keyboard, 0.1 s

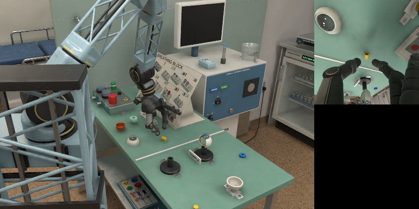R 17 725 1212, 29 96 -7, 57 -11 81, 30, tips 0 -28 176, 30 121 160, 0 25 179, -30 124 157. Base. Camera 790, 0 45 89, 100 0 0

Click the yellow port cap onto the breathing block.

> d1 s1 i2 j3
